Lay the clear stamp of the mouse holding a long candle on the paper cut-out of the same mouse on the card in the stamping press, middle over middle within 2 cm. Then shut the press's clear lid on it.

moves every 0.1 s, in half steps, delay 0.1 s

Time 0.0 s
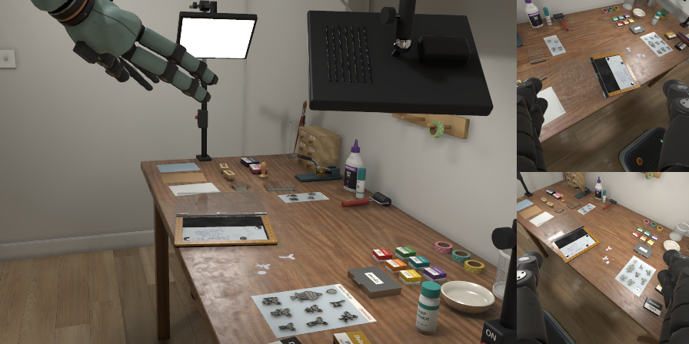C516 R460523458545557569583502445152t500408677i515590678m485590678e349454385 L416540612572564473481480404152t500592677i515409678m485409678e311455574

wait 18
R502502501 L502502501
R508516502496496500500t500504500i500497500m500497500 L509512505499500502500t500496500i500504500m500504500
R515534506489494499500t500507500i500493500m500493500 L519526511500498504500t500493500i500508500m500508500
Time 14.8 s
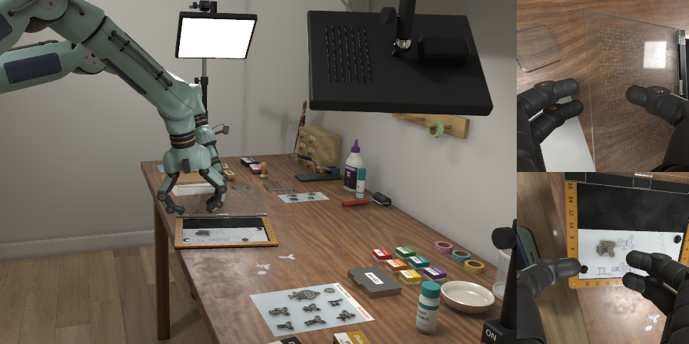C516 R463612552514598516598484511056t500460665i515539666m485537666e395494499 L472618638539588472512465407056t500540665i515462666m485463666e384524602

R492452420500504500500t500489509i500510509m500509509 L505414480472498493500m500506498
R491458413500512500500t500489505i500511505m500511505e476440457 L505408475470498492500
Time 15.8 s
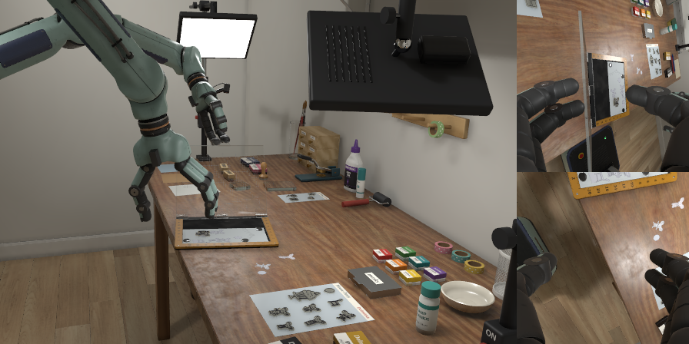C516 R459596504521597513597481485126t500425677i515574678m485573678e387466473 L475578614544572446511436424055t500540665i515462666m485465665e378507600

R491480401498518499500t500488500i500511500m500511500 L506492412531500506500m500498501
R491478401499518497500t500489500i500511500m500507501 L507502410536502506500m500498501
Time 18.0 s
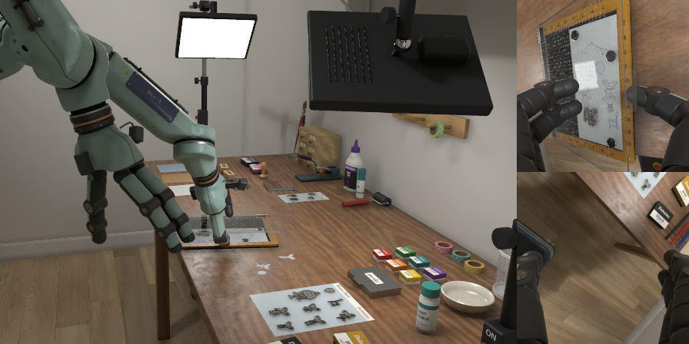C516 R454582439529596504582478447152t500408677i515591678m485591678e374449436 L482622545520585549512548413056t500540665i515462666m485462666e399508494

L501520487
L502512488
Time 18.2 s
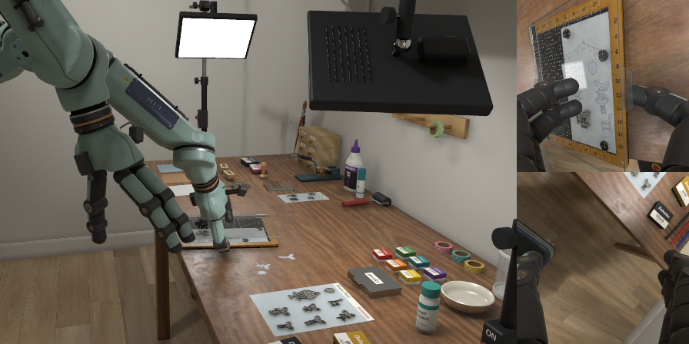C516 R454582439529596504582478447152t500408677i515591678m485591678e374449436 L482625543520585549512547413056t500540665i515462666m485462666e400511493

L501504487
L501500487
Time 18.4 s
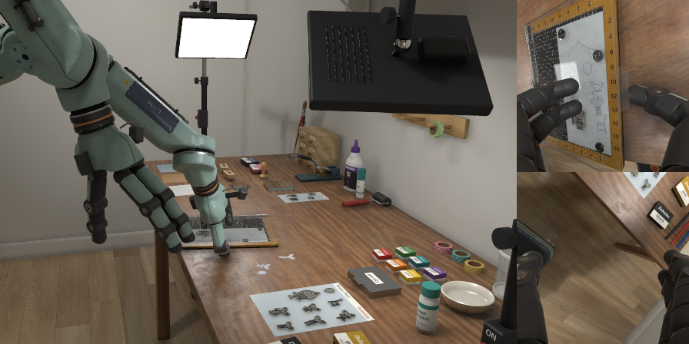C516 R454582439529596504582478447152t500408677i515591678m485591678e374449436 L482626542520585549512547413056t500540665i515462666m485462666e400512492

L501500487
L502498485
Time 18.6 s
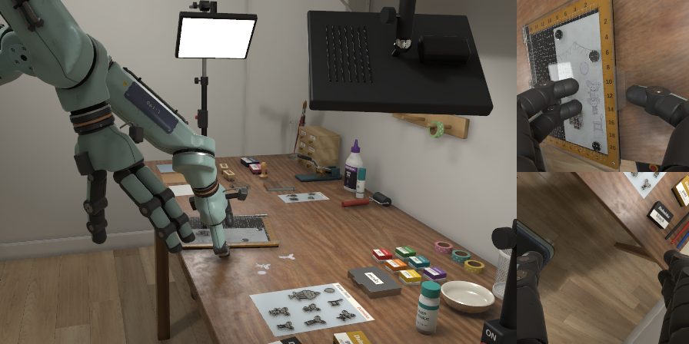C516 R454582439529596504582478447152t500408677i515591678m485591678e374449436 L482626540521585549512547413056t500540665i515462666m485462666e399512492

L502498485
Lt500501500
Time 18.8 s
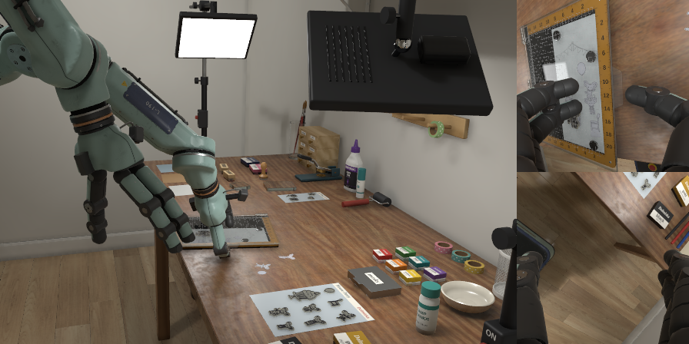C516 R454582439529596504582478447152t500408677i515591678m485591678e374449436 L482626539520585549512547413055t500539664i515462666m485462666e399512491

hold
hold
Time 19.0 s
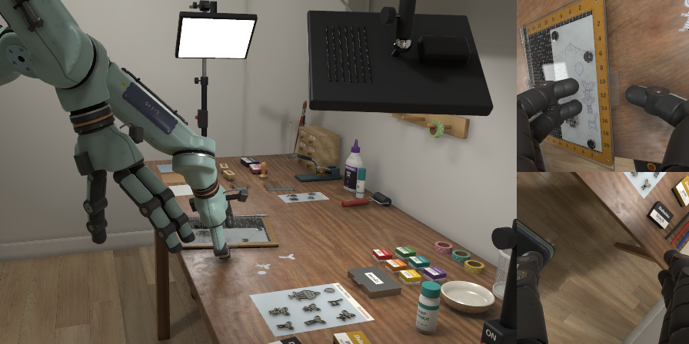C516 R454582439529596504582478447152t500408677i515591678m485591678e374449436 L483625538520585549512547413056t500540664i515462666m485462666e399513490

L500480496t500503504i500497504m500497504
L499458490t500504508i500495508m500498506
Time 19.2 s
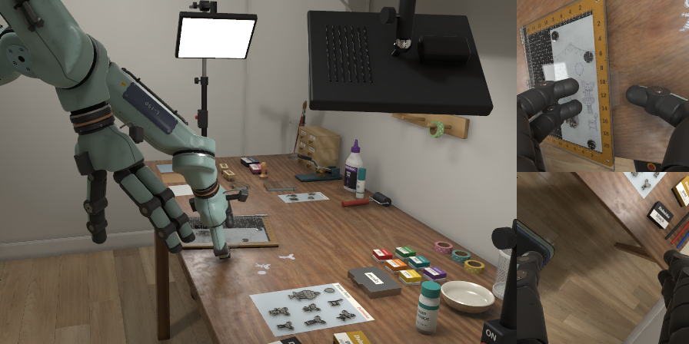C516 R454582439529596504582478447152t500408677i515591678m485591678e374449436 L483625538520585549512547413056t500540665i515461666m485461666e399513490

L494436490t500507511i500492511m500495509
L483426493497500501500t500508508i500494507m500494507
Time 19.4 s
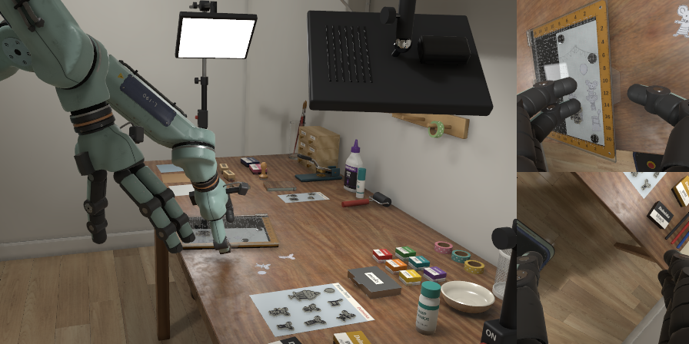C516 R454582439529596504582478447152t500408677i515591678m485591678e374449436 L482620537521585549512547413063t500544670i515457671m485459671e398510490

L474416497489500499500t500510505i500489505m500489505
L464414503480500498500t500513502i500488502m500486503
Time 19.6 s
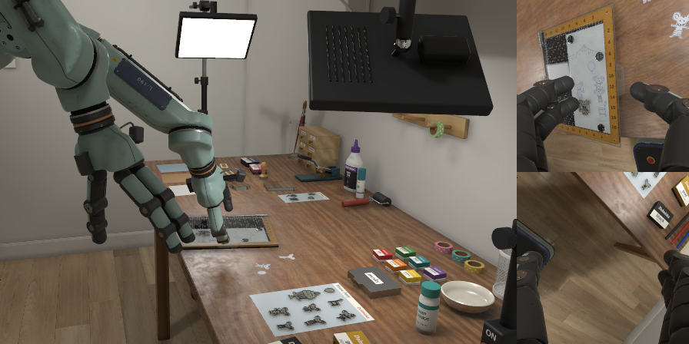C516 R454582439529596504582478447152t500408677i515591678m485591678e374449436 L481612536521586547511546412073t500549676i515453676m485454676e395504490

L459418507476500498500t500513500i500486501m500485502
L458426509478500499500t500513500i500487500m500486501
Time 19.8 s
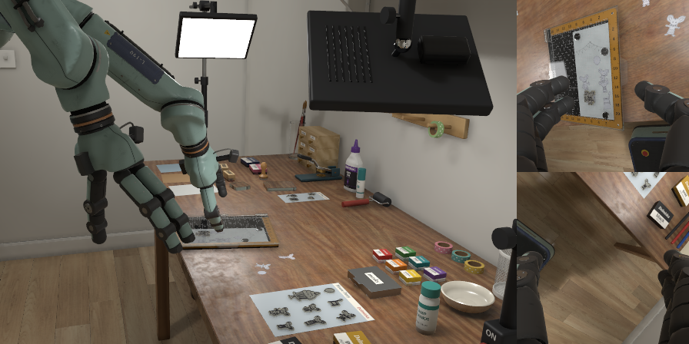C516 R454582439529596504582478447152t500408677i515591678m485591678e374449436 L477603536522589540512538408089t500557677i515445678m485446678e390493494

L461440508482498499500t500512500i500488500m500487500
L468450508487498499500t500513500i500488500m500488500
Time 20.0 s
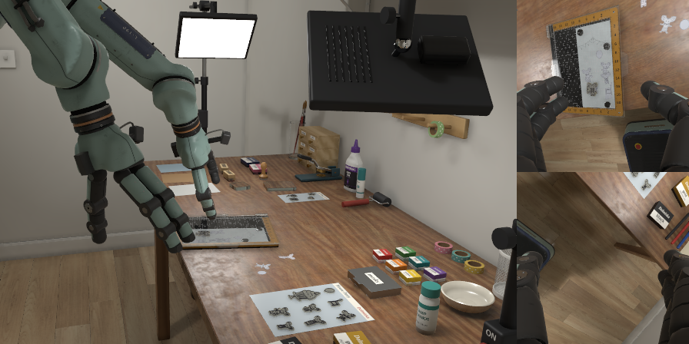C516 R454582439529596504582478447152t500408677i515591678m485591678e374449436 L472595537523591533512531406104t500564677i515437678m485438678e385483501

L478462506490500501500t500510500i500488500m500488500
L486474504493500501500t500511500i500488500m500488500
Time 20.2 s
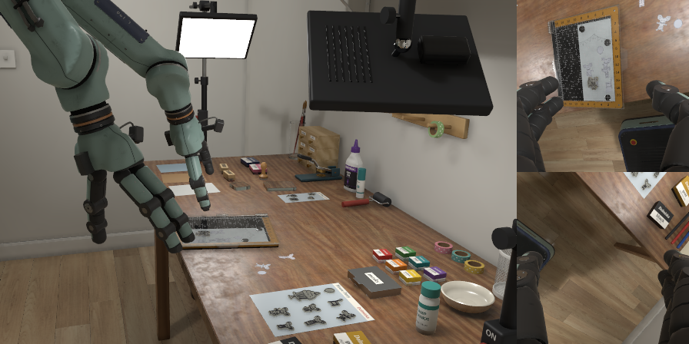C516 R454582439529596504582478447152t500408677i515591678m485591678e374449436 L469590538524593529513527404119t500572677i515430678m485430678e381477505

L492486502t500512500i500489500m500488500
Li500489500m500488500
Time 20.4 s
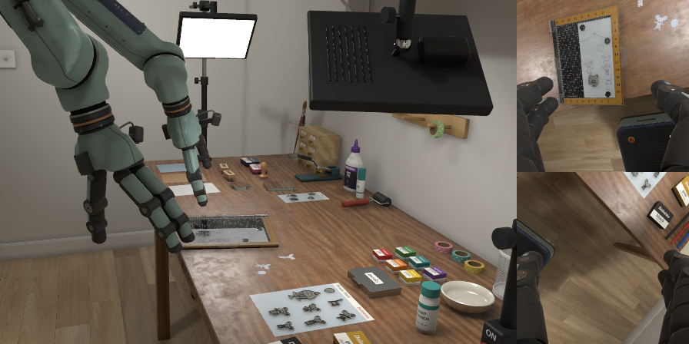C516 R454582439529596504582478447152t500408677i515591678m485591678e374449436 L468588538524593527513524404133t500578677i515422678m485423679e379474508

Lt500512499i500492500
Lt500508500i500492500m500493500
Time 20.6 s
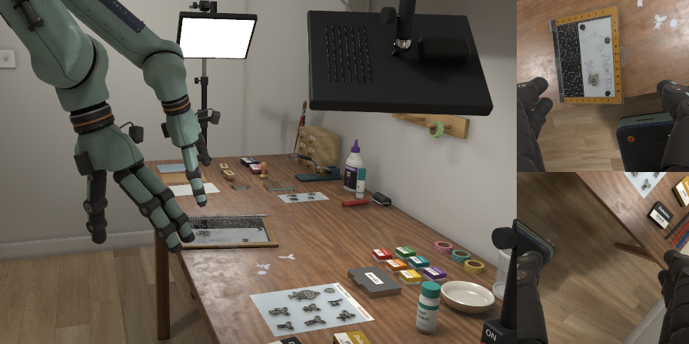C516 R454582439529596504582478447152t500408677i515591678m485591678e374449436 L468588538524593527513524404147t500585677i515415678m485415678e379473508

Lt500505500
Lt500501500
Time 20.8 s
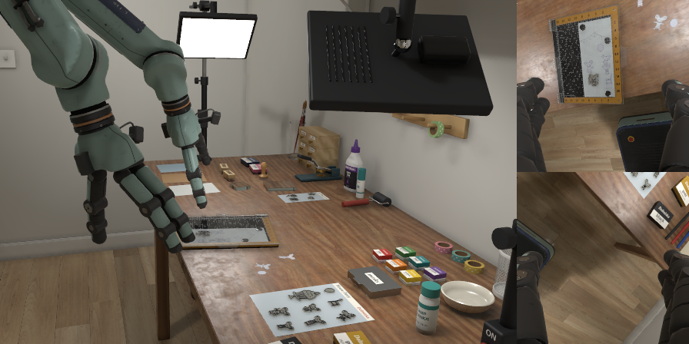C516 R454582439529596504582478447152t500408677i515591678m485591678e374449436 L468588538523593527513525404152t500592676i515411678m485411678e379473508

hold
hold
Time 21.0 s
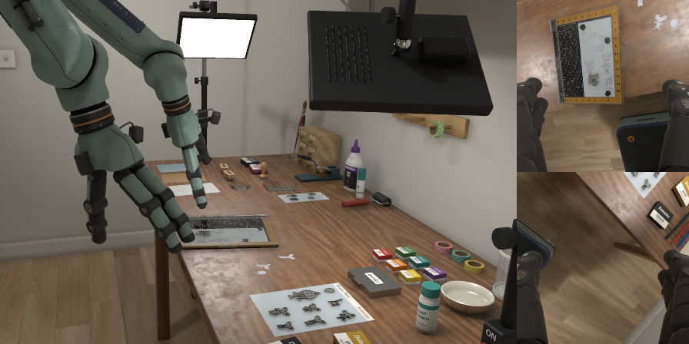C516 R454582439529596504582478447152t500408677i515591678m485591678e374449436 L468588538523593527513525404152t500591677i515409678m485409678e379473508

hold
hold
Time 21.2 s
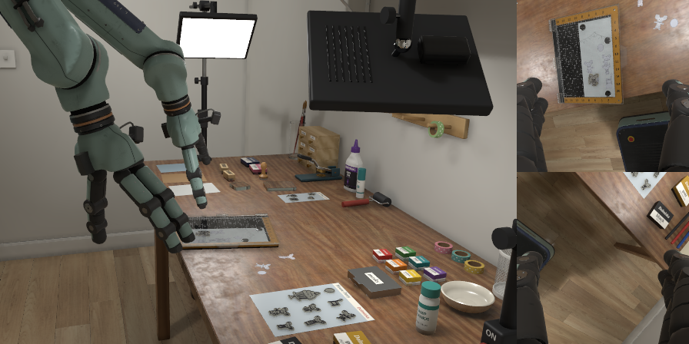C516 R454582439529596504582478447152t500408677i515591678m485591678e374449436 L468588538523593527513525404152t500591677i515409678m485410678e379473508

hold
hold
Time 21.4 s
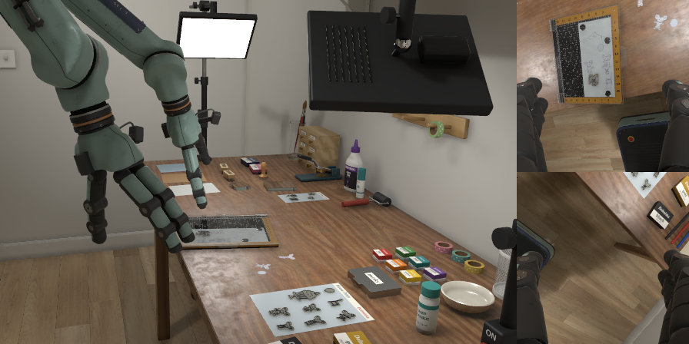C516 R454582439529596504582478447152t500408677i515591678m485591678e374449436 L468588538523593527513525404152t500591677i515409678m485410678e379473508

hold
hold
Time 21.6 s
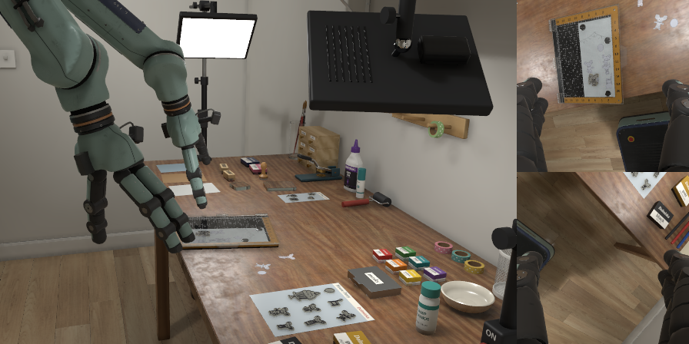C516 R454582439529596504582478447152t500408677i515591678m485591678e374449436 L468588538523593527513525404152t500591677i515409678m485410678e379473508

done
